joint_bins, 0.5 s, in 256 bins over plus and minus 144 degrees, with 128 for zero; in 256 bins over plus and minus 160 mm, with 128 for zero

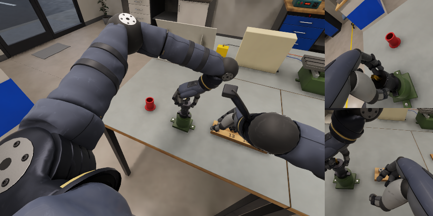R joints 83 20 -86 120 44 -80 118, 456 92 1062, 0 50 -86, 100 -8 -5, 19, tips 15 23 124, 15 70 125, 7 43 74, -10 40 66, -21 39 60. L joints 104 29 -119 88 95 -105 167, 524 251 1003, 0 1 -100, 39 -92 -1, 39, tips 15 -19 125, 24 -73 126, 6 -72 126, -10 -40 66, -22 -39 59. Torso joints 741. Base. Camera 113 50 1453, 53 43 -73, 62 -78 0

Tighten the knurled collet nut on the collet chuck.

128 128 128 128 128 128 128 50 128 128 128 128 128 128 128 128 128 128 128 128 128 128 128 128 128 128 129 126 129 126 57 129 117 126 127 133 127 128 133 126 128 128 126 128 128 126 128 128 128 128
